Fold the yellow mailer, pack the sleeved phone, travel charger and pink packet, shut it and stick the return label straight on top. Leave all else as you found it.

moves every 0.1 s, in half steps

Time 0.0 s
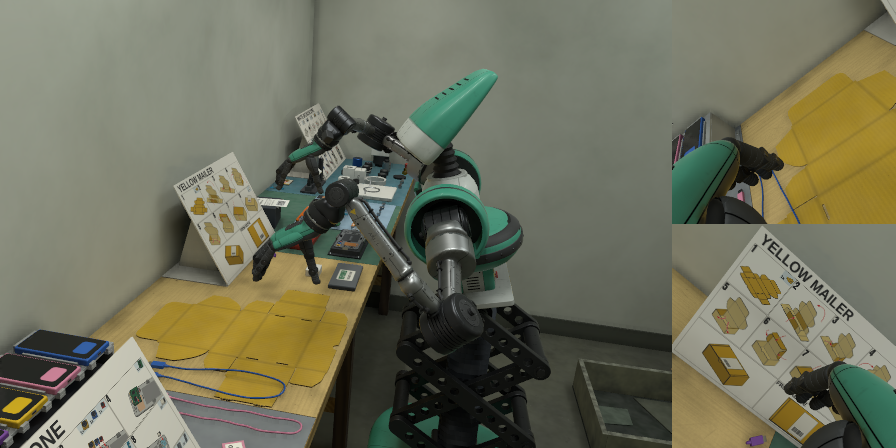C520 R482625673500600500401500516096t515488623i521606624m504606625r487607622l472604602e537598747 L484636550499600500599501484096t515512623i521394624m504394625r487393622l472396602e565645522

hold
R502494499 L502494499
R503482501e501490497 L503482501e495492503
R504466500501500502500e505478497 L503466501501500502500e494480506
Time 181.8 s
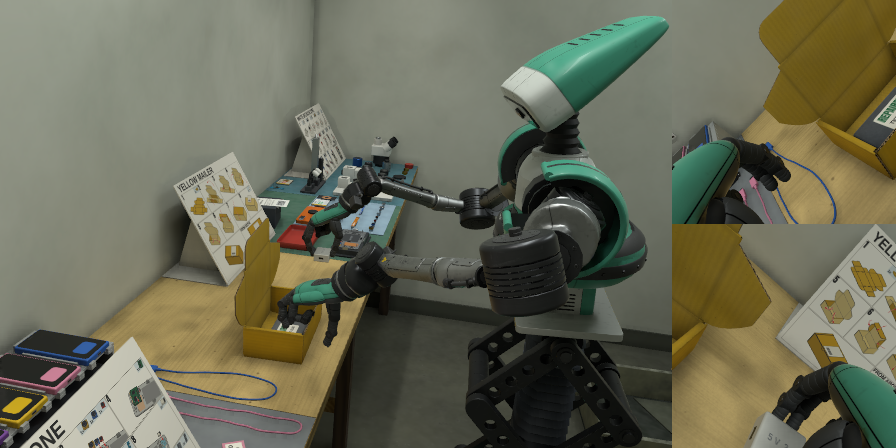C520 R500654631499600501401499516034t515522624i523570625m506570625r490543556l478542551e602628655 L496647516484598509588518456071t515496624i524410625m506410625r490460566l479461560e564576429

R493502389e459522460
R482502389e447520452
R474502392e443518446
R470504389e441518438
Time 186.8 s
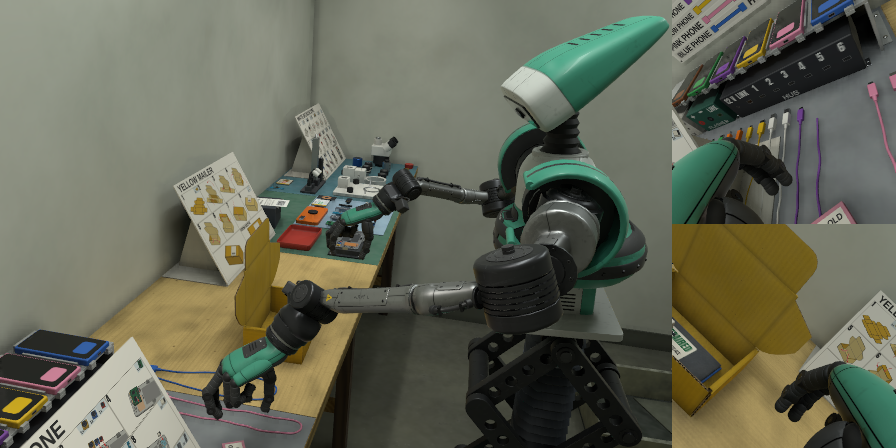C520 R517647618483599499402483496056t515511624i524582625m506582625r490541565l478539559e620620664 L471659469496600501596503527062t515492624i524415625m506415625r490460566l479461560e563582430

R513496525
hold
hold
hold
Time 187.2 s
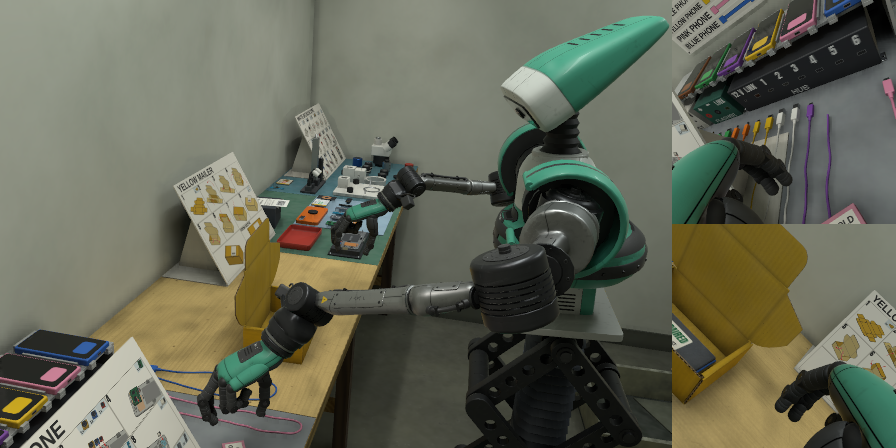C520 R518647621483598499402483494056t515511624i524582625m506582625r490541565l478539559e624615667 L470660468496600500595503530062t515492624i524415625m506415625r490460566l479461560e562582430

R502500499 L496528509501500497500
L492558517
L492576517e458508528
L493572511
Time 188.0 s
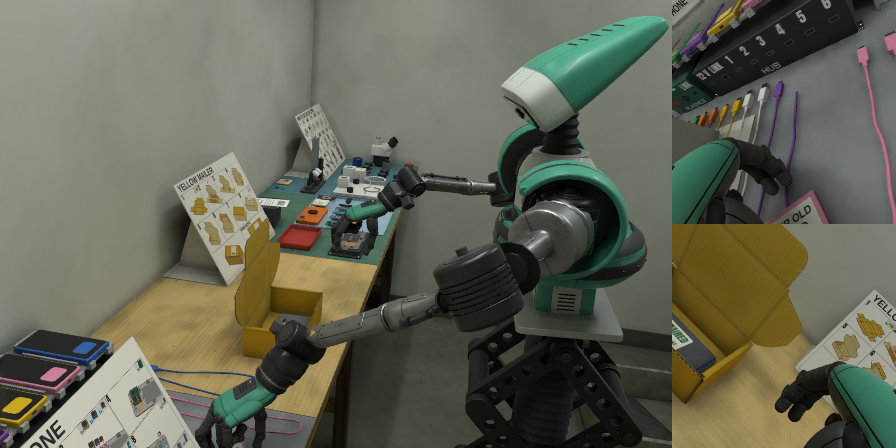C520 R519647621483598499402483494056t515511624i524582625m506582625r490541565l478539559e623616667 L468679471498600500596501529062t515492624i524415625m506415625r490460566l479461560e552586437

L503516501
L500506500
hold
hold
Lt500493500i500506500m500505500
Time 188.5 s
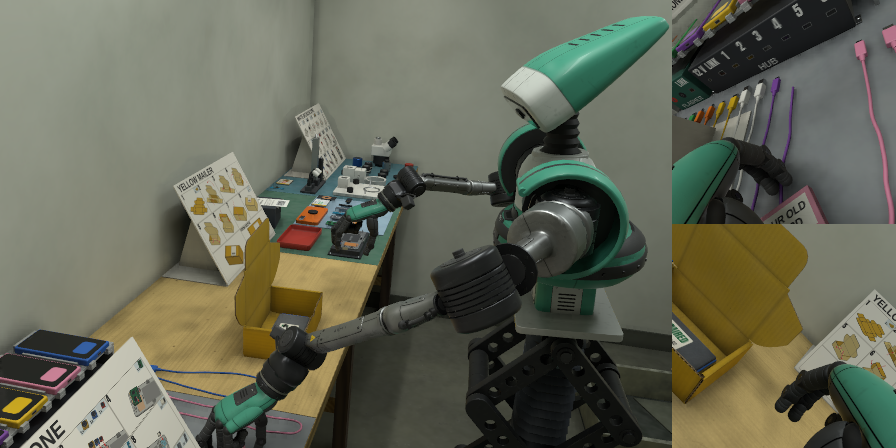C520 R519647621483598499402483494056t515511624i524582625m506582625r490541565l478539559e623616667 L468681471498600501596501530062t515492624i524415625m506415625r490460566l479461560e552587437

Lt500487500i500511500m500511500
Li500512500m500512500
Lt501488500i500512500m500512500
Lt501490500i500512500m500511500
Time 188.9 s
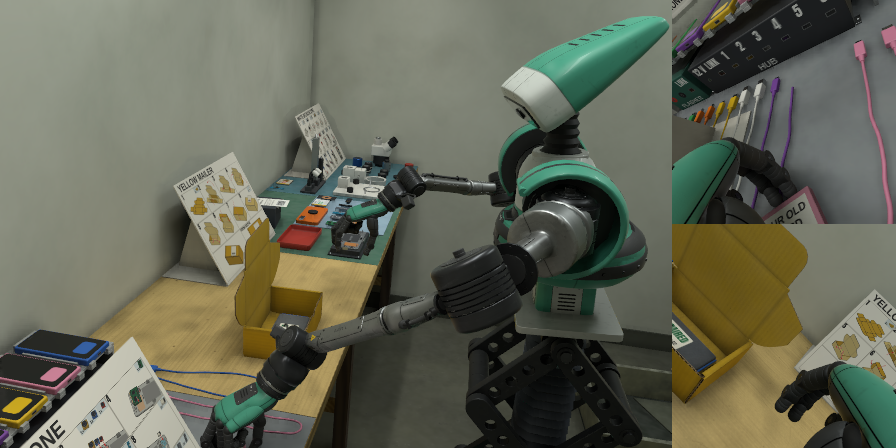C520 R519647621483598499402483494056t515511624i524582625m506582625r490541565l478539559e623616667 L469681471498600501596501530037t515482624i524430626m506429625r490460566l479461560e552587437

Lt500490500i500510500m500511500
Lt501500500i500501500m500499500
Lt501485497i499506498m500504498r500500499l500500499
Lt503470490i498513495m499511494r500500497l501500497
Lt504459485i497519493m499517492
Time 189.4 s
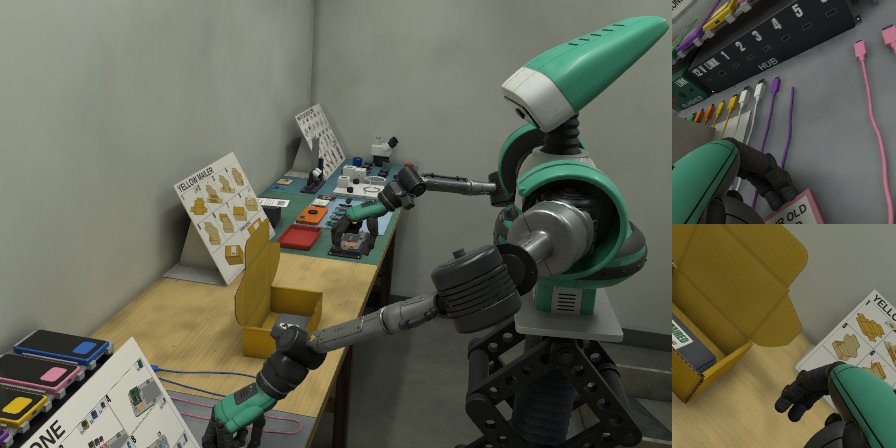C520 R519647621483598499402483494056t515511624i524582625m506582625r490541565l478539559e623616667 L468681471498600501596501530032t515479624i524433625m506432625r491460564l479461558e552587437

Lt504462486r500500497
Lt504461486i497521493m499519493r500500497l501500497
hold
Lr499500497
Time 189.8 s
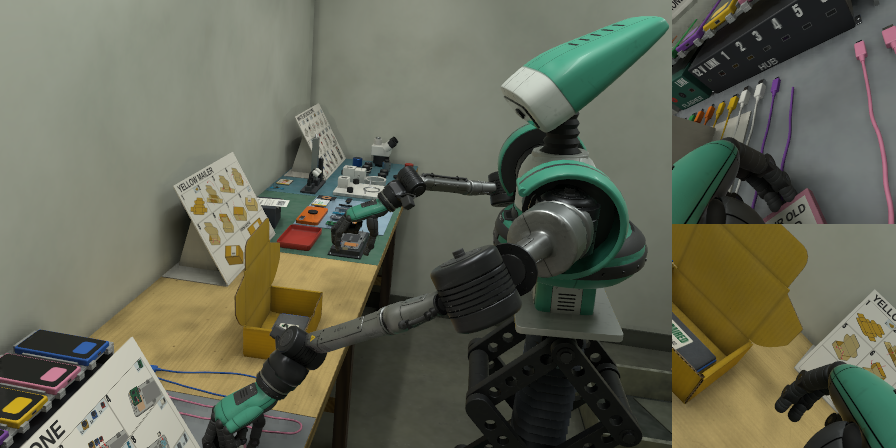C520 R519647621483598499402483494056t515511624i524582625m506582625r490541565l478539559e623616667 L468681471498600501596501530031t515479624i523433625m505433625r491460561l480461555e552587437

Lt504461485r499500497l500500498
hold
hold
Lr500499498l500499499
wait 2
Lr500499499l500499499
hold
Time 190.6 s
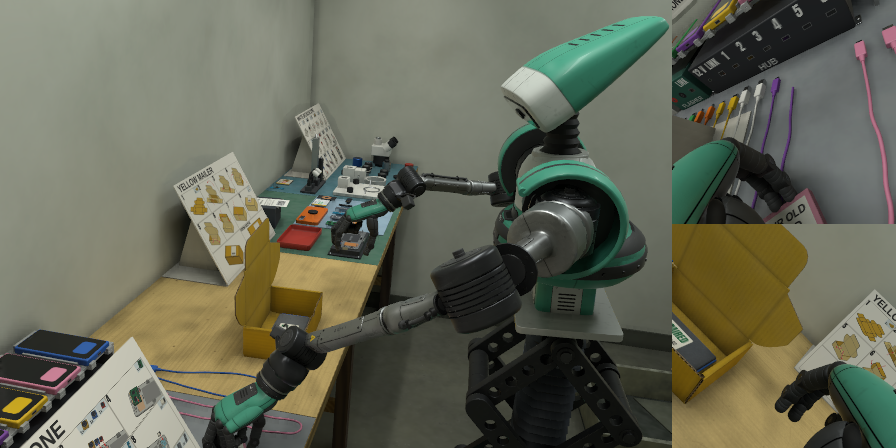C520 R519647621483598499402483494056t515511624i524582625m506582625r490541565l478539559e623616667 L468681471498600501596501530031t515479624i523433625m505433625r490459557l478459552e552587437

L500496500
L500488500t503461485r500498499l500499499
L498468501
L499446498
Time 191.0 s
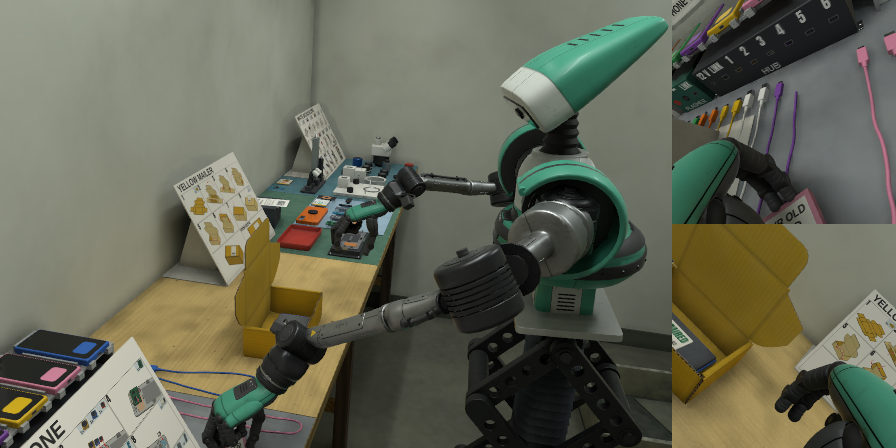C520 R518647621483598499402483494056t515511624i524582625m506582625r490541565l478539559e623616667 L468677471498600500596502529031t514479624i523433625m505433625r490457556l478458551e553586437

L500428500
L500420500
L501420506e519476486
L504426514
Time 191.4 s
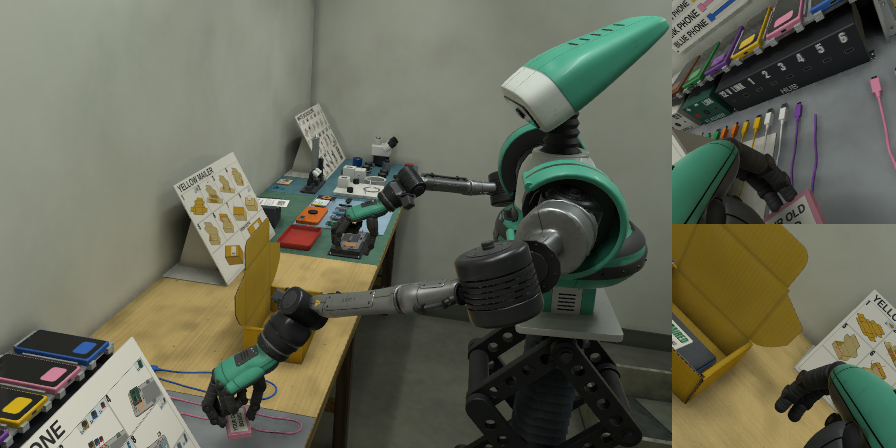C520 R519647621483598499402483494056t515511624i524582625m506582625r490541565l478539559e623616667 L469662472498600500596502529031t514479624i523433625m505433625r490457556l478458551e558582433

L510440539502508499500
L521464569501520497500
L529482593500528500500
L533492604500530500500
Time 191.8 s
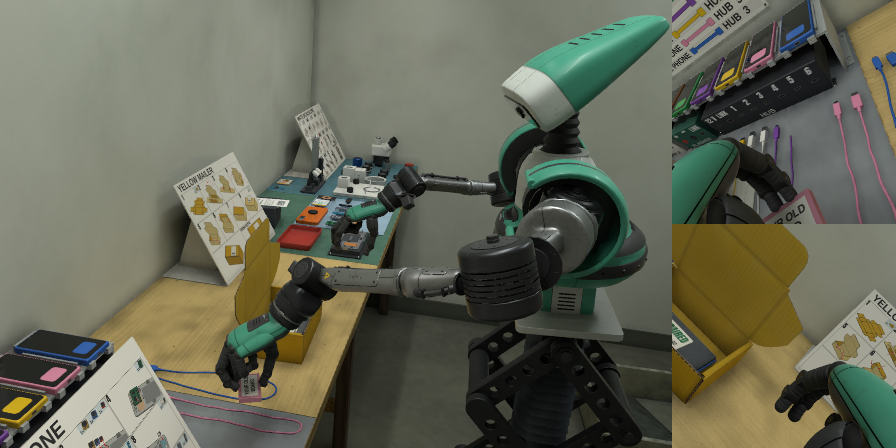C520 R519647621483598499402483494056t515511624i524582625m506582625r490541565l478539559e624616666 L472655483498600501598502518031t514479624i523433625m505433625r490457556l478458551e558580433

L535496607500530500500e474490518
L534496608500530500500
L534496608500530500500
L534496608502530499500
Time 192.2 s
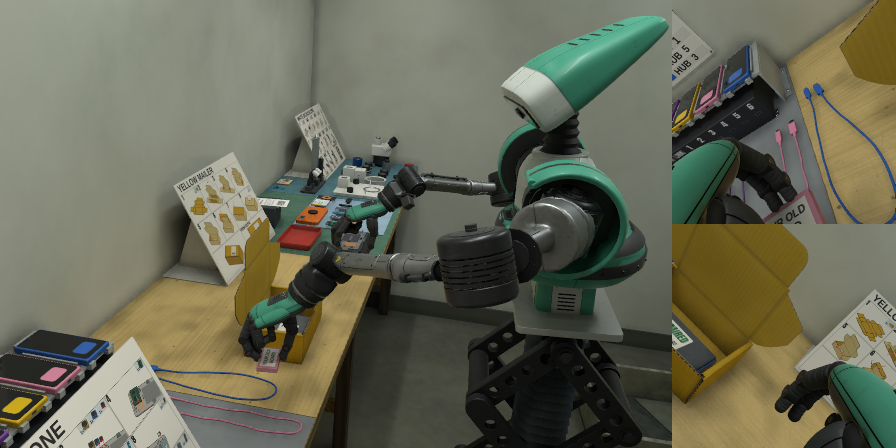C520 R519647621483598499402483494056t515511624i524582625m506582625r490541565l478539559e623616667 L480654508498600501600502495031t514479624i523433625m505433625r490457556l478458551e552579437

L531498608502526499500e454490544
L525498609502518499500
L518500611500510500500
L512502612
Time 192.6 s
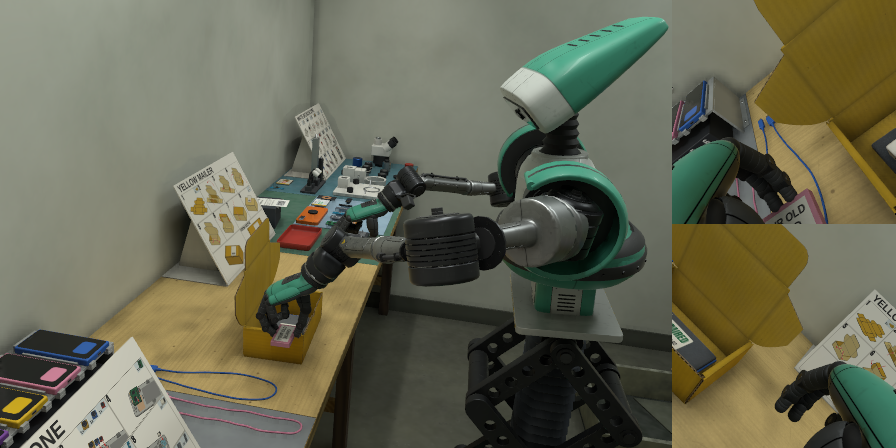C520 R519647621483598499402483494056t515511624i524582625m506582625r490541565l478539559e623616667 L485654530499600501599501483031t514479624i523433625m505433625r490457556l478458551e541578448

L509504614e445502586
L509504614e448502595
L509502614e456502597
L510504611e463510597
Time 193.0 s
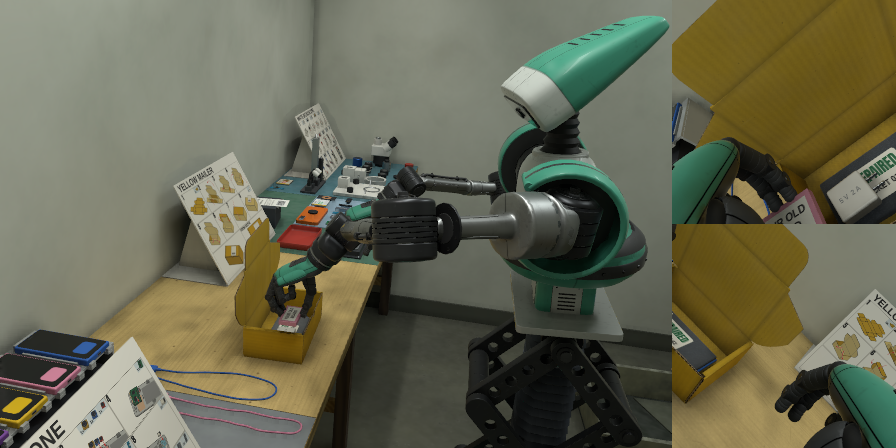C520 R519647621483598499402483494056t515511624i524582625m506582625r490541565l478539559e623616666 L487655553499600501599501484031t514479624i523433625m505433625r490457556l478458551e531578467

L508500612e472510599
R500500500 L510506611e478514602
L510502611t503462486m500519492e485512603
L510504611e494516605
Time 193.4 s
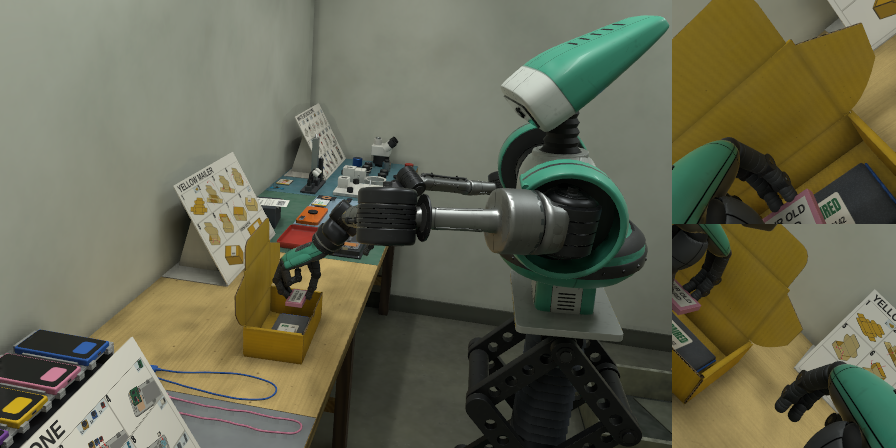C520 R518647621483598499402483494056t515511624i524582625m506582625r490541565l478539559e623616666 L488656576499600501599501484031t514479624i523433625m505433625r490457556l478458551e526581488

L508500589e500514580
L505500546e502506541
L502500511
hold
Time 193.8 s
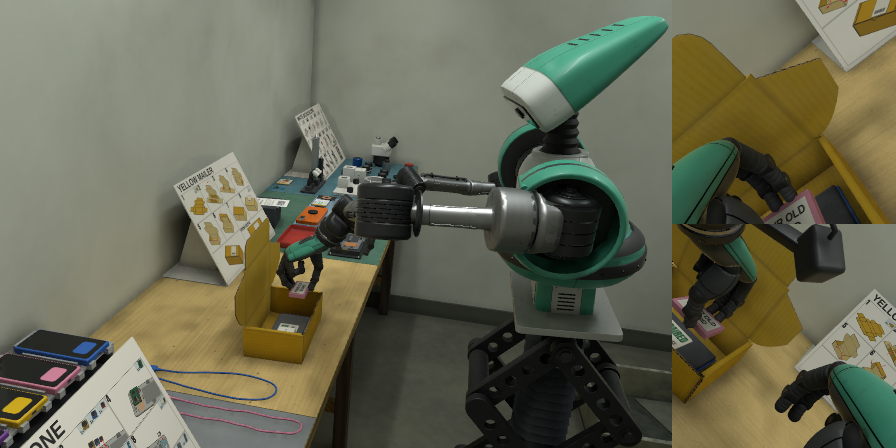C520 R518647621483598499402483494056t515511624i524582625m506582625r490541565l478539559e623616667 L489656585499600501599501484031t513479624i523433625m505433625r490457556l478458551e526582499

hold
L499500498501500502500
L500500500
L493508500
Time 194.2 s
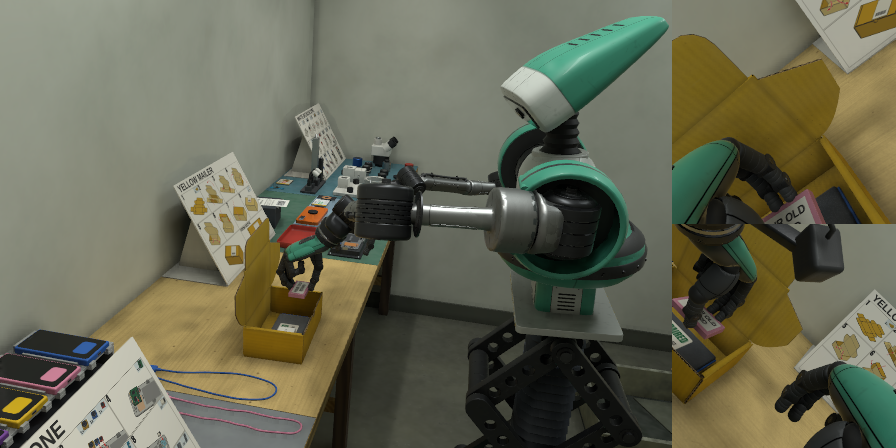C520 R518647621483598499402483494056t515511624i524582625m506582625r490541565l478539559e623616667 L489656585498600501599502484031t513479624i523433625m505433625r490457556l478458551e526582499

L477522500
L471538502
L475546501
L485552502
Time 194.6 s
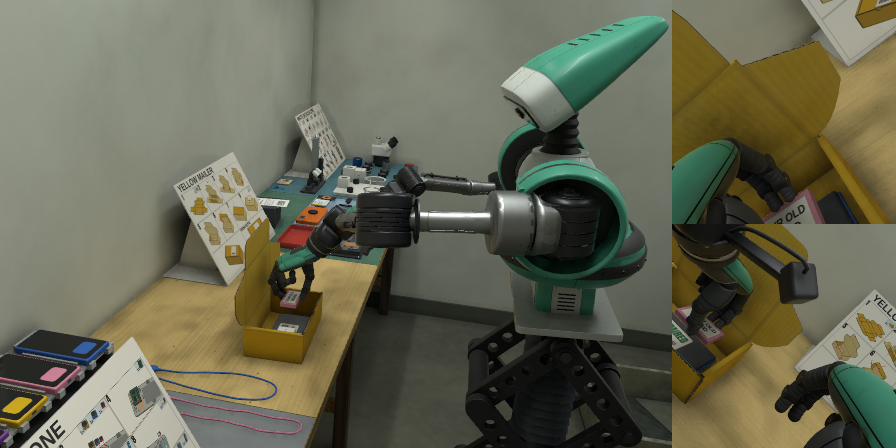C520 R518647621483598499402483494056t515511624i524582625m506582625r490541565l478539559e623616667 L484664585499600501599501484031t513479624i523433625m505433625r490457556l478458551e526587501

L493554500e505526516
L498550501
L500538500
L502534499
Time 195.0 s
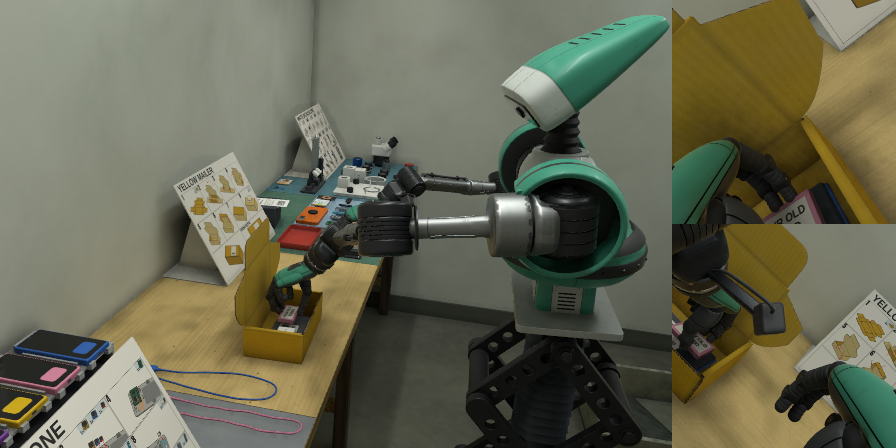C520 R518647621483598499402483494056t515511624i524582625m506582625r490541565l478539559e623615666 L483674585499600501599501484031t513479624i523433625m505433625r490457556l478458551e527592503

L500530500
L500522500
hold
hold
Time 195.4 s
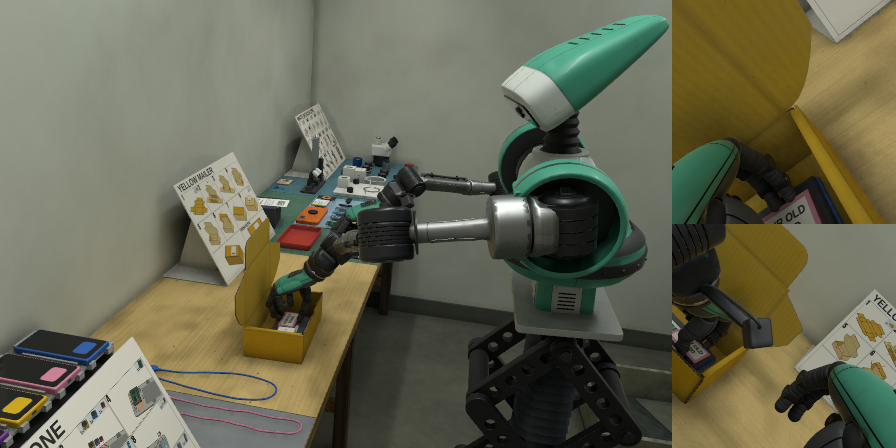C520 R518647621483598499402483494056t515511624i524582625m506582625r490541565l478539559e623615666 L483677585499600501599502484031t513479624i523433625m505433625r490457556l478458551e528595504

hold
L500500500
R499498498t500503500i500497500m500497500 Lt502470491i499516495m500515494
R488490488499502503500t500509500i500492500m500492500 L500500500t501489498i500505499m500505498
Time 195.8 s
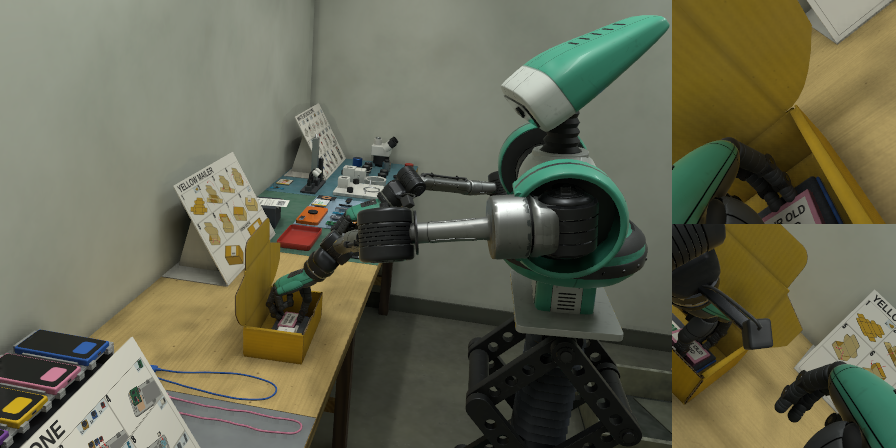C520 R518646621483598499402483494053t515512624i523581626m506581625r490541565l478539559e623616666 L483677585499600501599502484031t513479624i523433625m505432625r490457556l478458551e528595504

R476482477500504504500t500504500i500498500m500498500 L500494500t500501500i500499500m500499500
R468476470501504506500t501516498i500493499m500493498r500500499l501501499 L500470500t500501500m500499500
R467476469500502507500t500502500i500496500m500496500r500500501l501500500 L499442498t500501500i499498500m500498500e492464486
R468476470500502507500t499503500i500495500 L502424499t500501500i500498500m500498500e491454485
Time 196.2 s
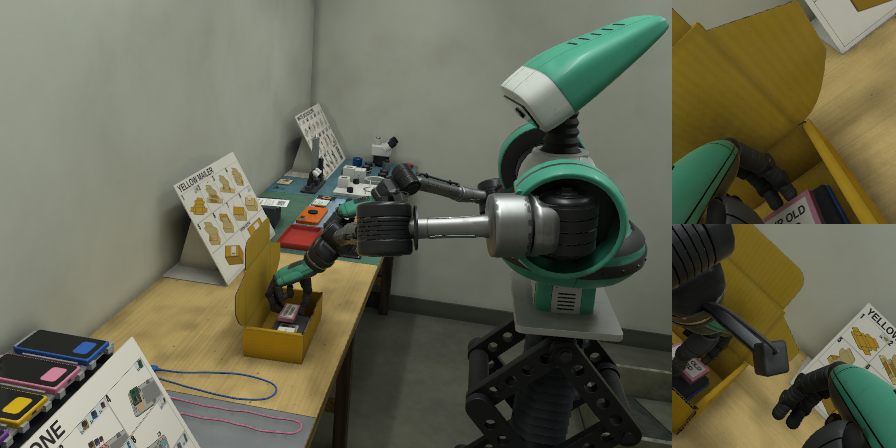C520 R512642615478598499402478497036t516523624i524573625m506574625r490541566l479539559e616622662 L483670585498600502599502484037t513482624i522430626m505430625r490457556l478458551e527592503

R469476472500504507500t499499500i500500501m500501500l500500501 L506422494t501504500i500494500m500495500r500501501l500501501e493454481
R469474472500504507500t501515497i499493499m500494498r500500498l500500499 L518428480t501508500i501489500m500490500r500501502
R470476469500504507500t500501500i500498500m500498500r500499500l500500501 L528440462t501505500i501491500m501491500r500502506l501502505
R468478468t500505499i500495499m500496500r500500499l500500499 L529460452500510500500t501502500r500501504l501501504
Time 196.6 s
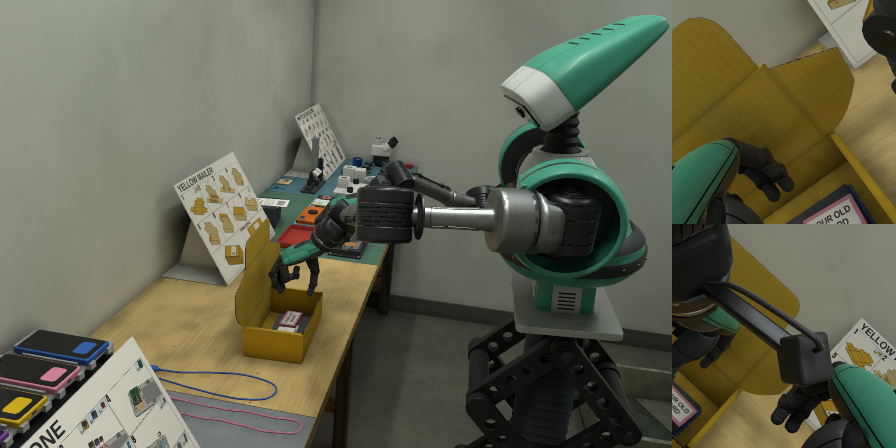C520 R505637609474597500403474499027t516528623i523569625m506570624r490540565l479539559e607626658 L487656580498600502599502483053t514488624i523420626m506420625r490459559l478460554e526583496

R468476470500504504500t499493501i501502500m500501501r500500501l500500501 L522476451503522501500r500503505l501501506
R468474470500504507500t500495501m500501501 L514488449505532504500t501499500r500502504
R470476469500504507500 L511494449508536505500l500501504
R470476469500502507500 L506496452508538505500l500500502e516488420
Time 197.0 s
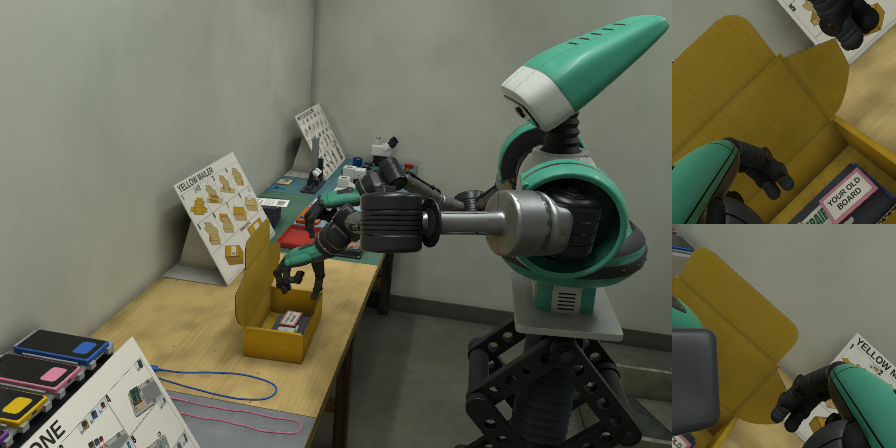C520 R499633603471596500404471502033t515523624i524571625m506571625r490540566l479539560e598629652 L490654570495600506592507462052t515487624i524420626m506419625r490461564l479461559e527580479

R471476468501504506500 L502500457508540505500r500499501
R471476468501504506500 L501502460506540506500r500499501
R473476467500506507500 L501502460508540505500
R473476467501506509500 L499500461508540505500r500499501
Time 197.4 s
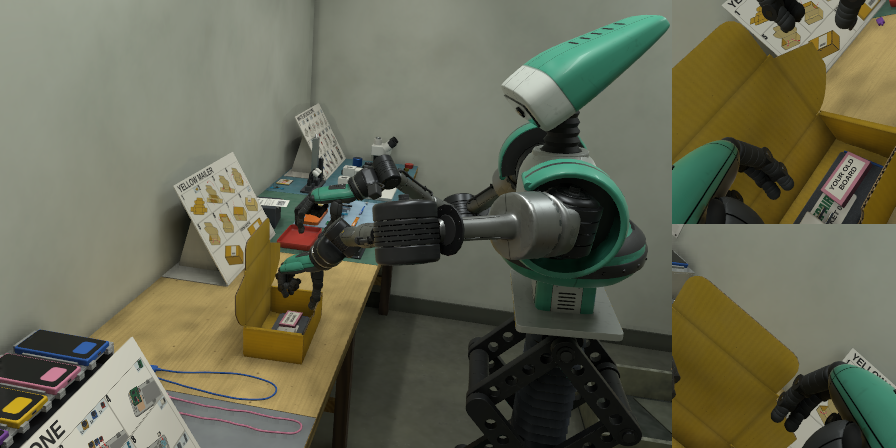C520 R493628597466594502406466505034t515522624i524571625m506571625r490540566l479539560e590630646 L490654562494599513578513438052t515487624i524420626m506419625r490460565l479461559e531579465

R473476467501506509500 L498500459508538505500
R473474467501504506500 L499500461508538505500
R476474468501504506500 L499500461508538505500
R480480475501504506500 L499500468505532504500e511468487
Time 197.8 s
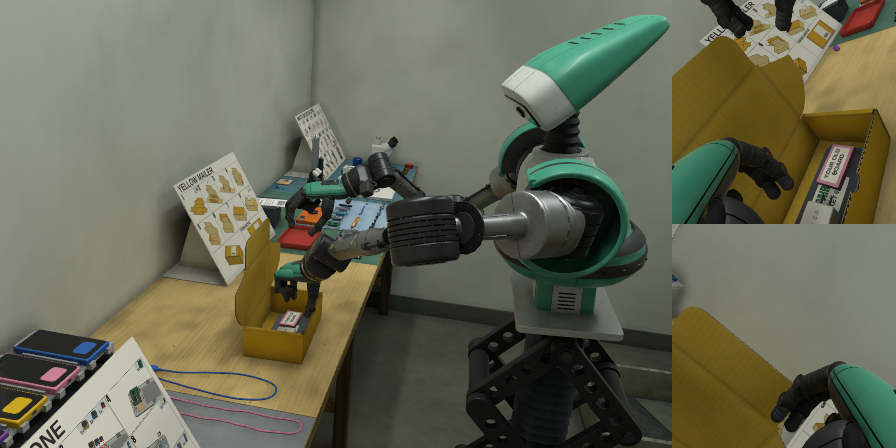C520 R487623590462593504408462508034t515522624i524571625m506571625r490540566l479539560e582630640 L490654555494598519558519421052t515487624i524420626m506419625r490459566l479461559e536575457

R483486480500504504500e477496486 L499500475505526504500e507468496
R486488485500504504500 L498500482504520502500e506482494
R487484482 L497498483503518505500e514524473
R486486481500502504500 L500504477502522503500e522566456
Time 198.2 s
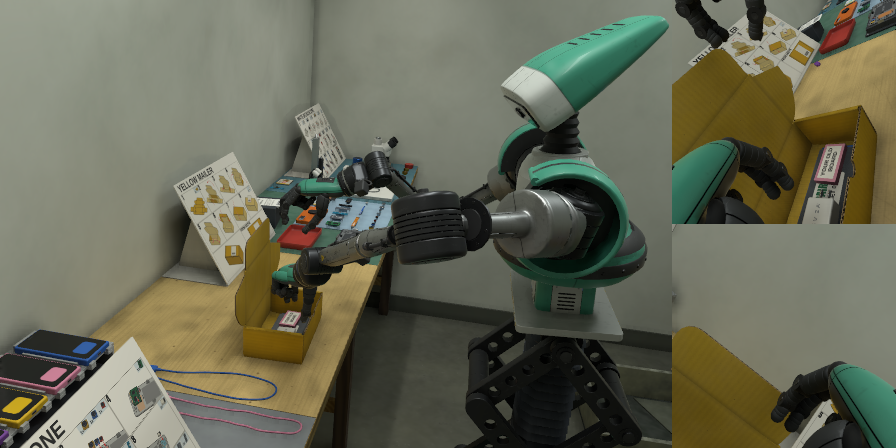C520 R485620587460592505409460509034t515522624i524571625m506571625r490540566l479539560e578629636 L489654552494597522547522415052t515487624i524420626m506419625r490459566l479461559e538573454

R483484475500504504500 L500504469504528502500e529582452
R479478473500504507500 L499500468507532503500
R477478470500504507500 L501502464506536506500
R475476471500506507500 L500502462507538507500
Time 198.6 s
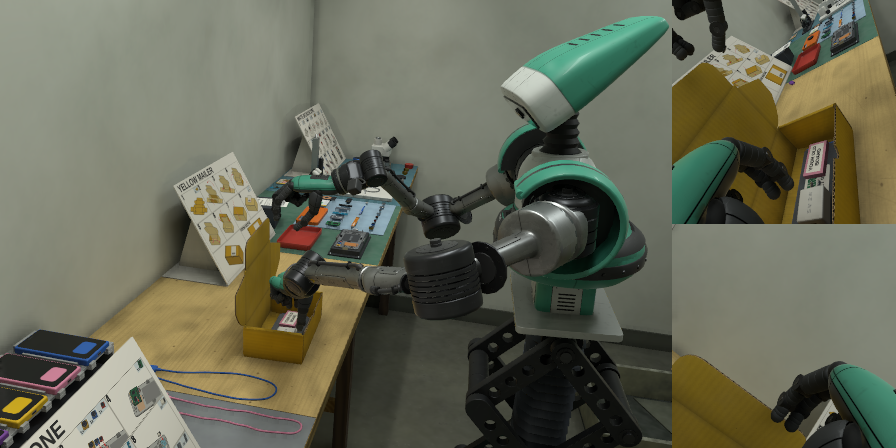C520 R480617582457590506411456512034t515522624i524571625m506571625r490540566l479539560e573627631 L489654545497596526527526407052t515487624i524420626m506419625r490459566l479461560e543588446

R473476467501506506500 L500500462509540506500
R478480471501504506500 L499500468508534505500
R487488482 L498500482504520502500
R497496495 L500500496501508502500
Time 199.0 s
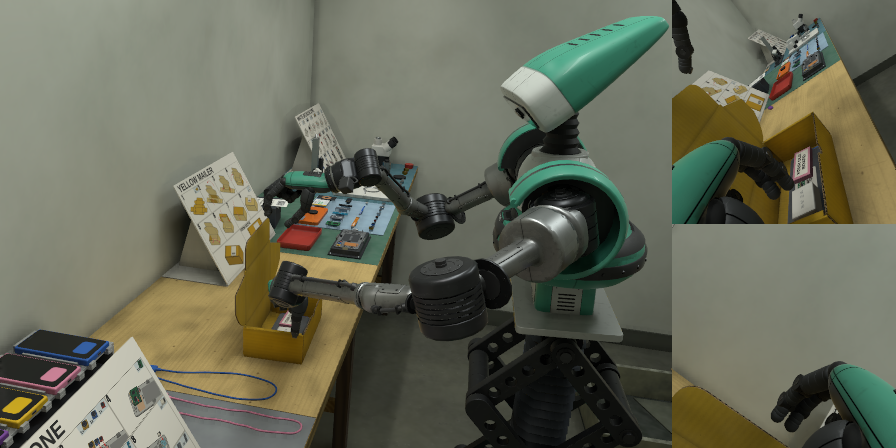C520 R476613576454588508413453514034t515522624i524571625m506571625r490540566l479539560e568625626 L489654539500595532505532405052t515487624i524420626m506419625r490459566l479461559e545594445

hold
hold
hold
hold
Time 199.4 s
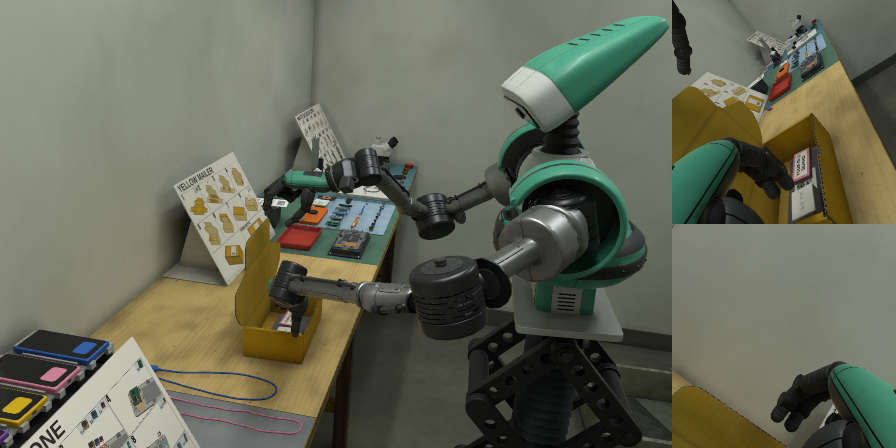C520 R476613577454588508413453514034t515522624i524571625m506571625r490540566l479539560e568625626 L489654539499595531504531405052t515487624i524420626m506419625r490459566l479461559e545594445

hold
Le504518500
L501500502e511534498
Le513540499
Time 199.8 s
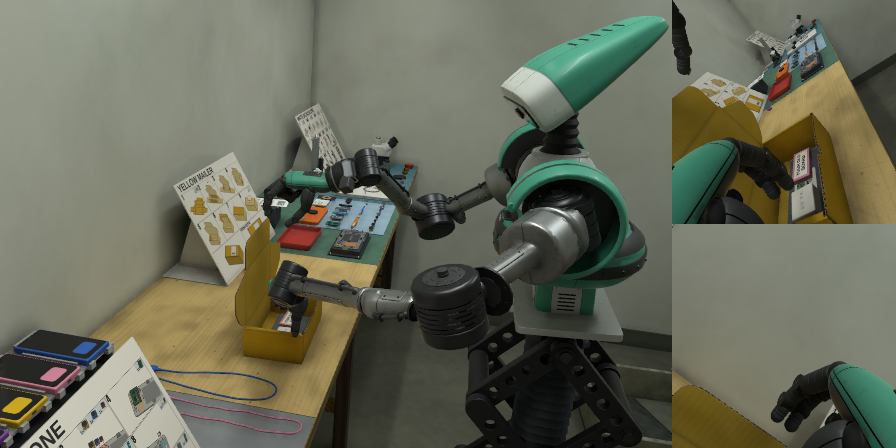C520 R476613577454588508413453514034t515522624i524571625m506571625r490540566l479539560e568625626 L489654539499595531504531405052t515487624i524420626m506419625r490459566l479461559e546597445

Le512544504
Le515546505
Le516546507
L501500502e515546509
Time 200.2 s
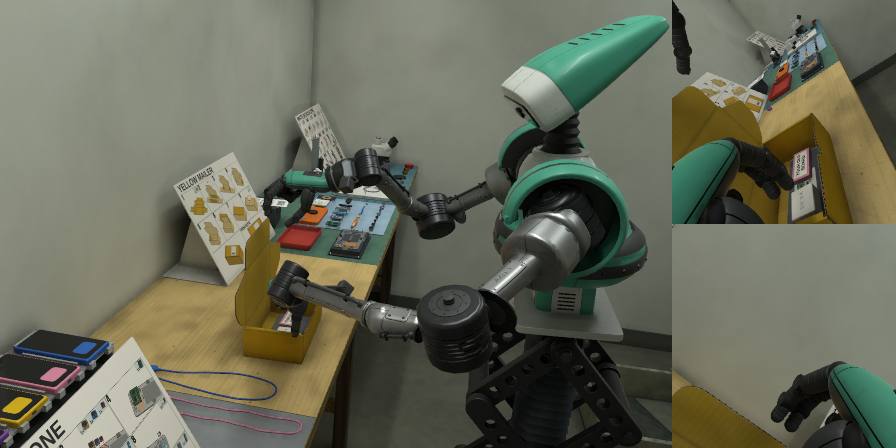C520 R476613577454588508413453514034t515522624i524571625m506571625r490540566l479539560e568625626 L489654539499595531504531405052t515487624i524420626m506419625r490459566l479461559e549606446

Le515548512
Le516550514
L501500502e516552518
Le517554525
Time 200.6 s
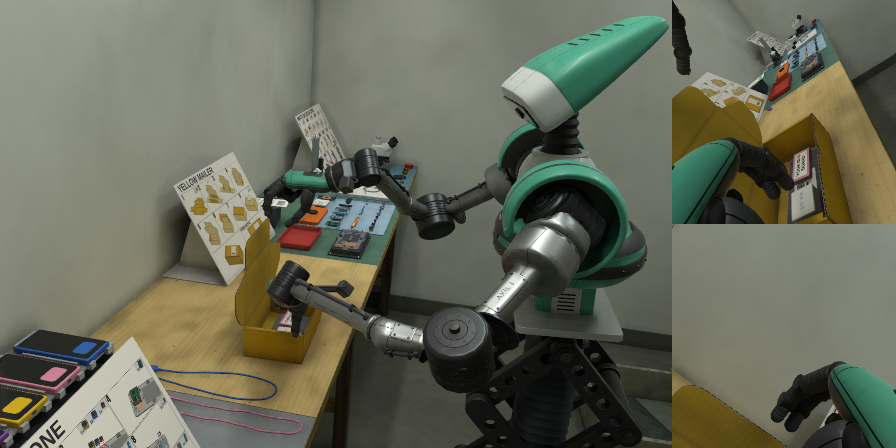C520 R476613577454588508413453514034t515522624i524571625m506571625r490540566l479539560e568625626 L489654539499595531504531405052t515487624i524420626m506419625r490459566l479461560e552616449

Le519554531
L501498502499500498500e518552533
Le512534523
L500500500
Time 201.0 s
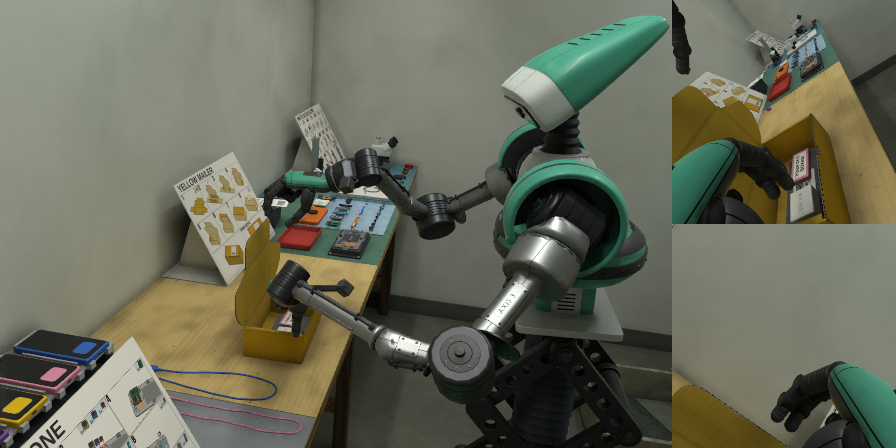C520 R476613577454588508413453514034t515522624i524571625m506571625r490540566l479539560e568625626 L489654539500595531505531405052t515487624i524420626m506419625r490459566l479461560e556626454

hold
hold
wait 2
R500498500 L501498502
Re493504500 Le498510497
